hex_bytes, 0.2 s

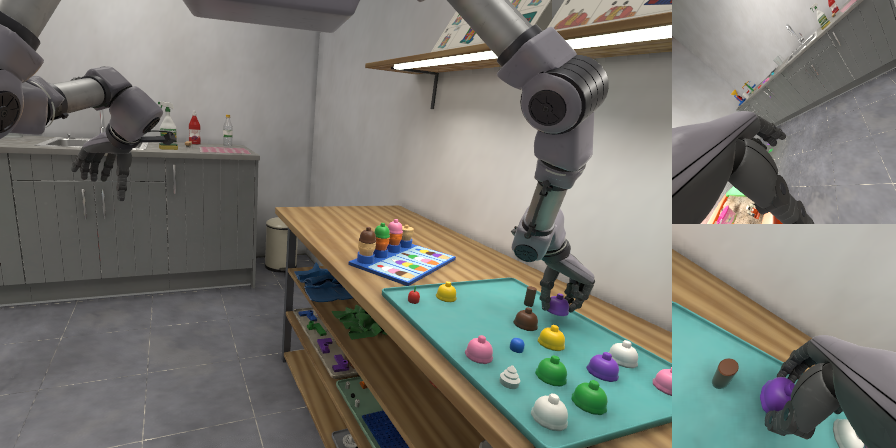R 540 385 846, 0 100 0, 98 0 19, 41, tips 15 16 125, 23 72 126, 5 72 126, -11 41 60, -27 38 55. L -499 203 913, -23 97 5, 75 21 -63, 96, tips 15 12 123, 26 -105 124, 5 -106 125, -16 -106 122, -40 -102 103. Base. Camera 1211, 2 27 96, 100 -8 0

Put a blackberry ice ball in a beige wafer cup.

91279965B7F980176AB99800800800800800800800800800800800800800800800800800800800800800000800800800800800800800800800800800800800800800800800800
